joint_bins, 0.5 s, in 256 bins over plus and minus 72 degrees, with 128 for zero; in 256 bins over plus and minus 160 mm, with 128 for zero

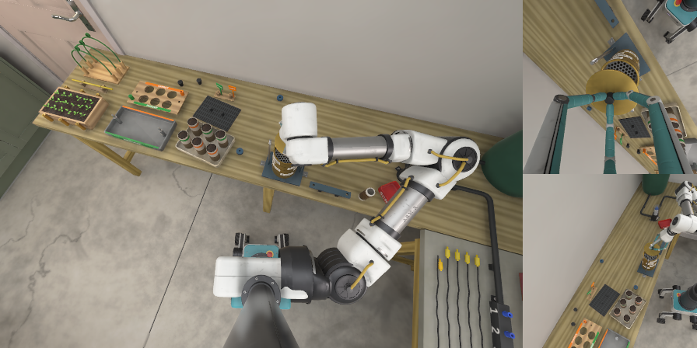R joints 119 43 -83 136 100 -98 -4, 472 -99 276, 37 -6 -93, -11 99 -10, 14, tips 0 -13 198, 11 7 199, -12 7 199. Torso joints 335. Base. Camera 74 -5 960, 36 1 -93, 2 -100 0

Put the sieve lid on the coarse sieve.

117 131 123 131 121 134 128 0 128 128 128 128 128 128 128 128 128 128 128 128 128
